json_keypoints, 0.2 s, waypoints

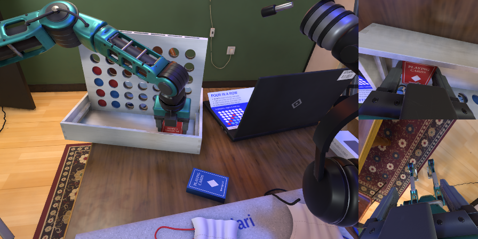R 347 15 205, 0 0 -100, 0 -100 0, 94. L 438 611 32, -17 30 -94, -86 -51 0, 65. Camera 750 167 454, -44 68 -58, 81 58 6
{"right": {"points": [346.5, 14.6, 325.2, 346.7, 71.6, 205.2, 346.6, -42.4, 205.2]}, "left": {"points": [459.0, 575.3, 144.9, 401.4, 589.5, 32.2, 474.8, 632.6, 32.3]}}

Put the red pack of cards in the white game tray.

{"right": {"points": [346.5, 14.5, 325.0, 346.7, 71.5, 205.0, 346.7, -42.5, 205.0]}, "left": {"points": [459.1, 574.3, 138.9, 405.7, 591.3, 26.2, 471.3, 629.0, 26.3]}}
